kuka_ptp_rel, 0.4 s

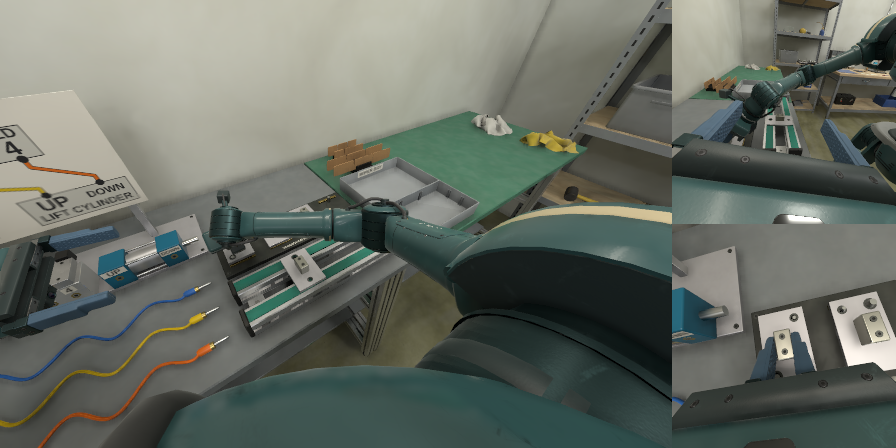R joints 58 17 -72 79 -155 71 63, 622 -66 913, 63 -2 -77, -1 -100 1, 22. L joints 34 32 -18 91 -58 82 -73, 462 111 1115, -11 -99 -7, -98 12 -14, 110. Torso joints 460. Base. Camera 98 -47 1392, 60 -41 -69, -57 -82 0

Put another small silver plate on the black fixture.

R: PTP_REL {A1 1.68, A2 0.24, A3 -3.97, A4 -1.23, A5 1.47, A6 -2.23, A7 2.45}
R: GRIP(13.0)
L: PTP_REL {A1 0.11, A2 -0.07, A3 -0.06, A4 -0.23, A5 -0.02, A6 0.07, A7 -0.05}
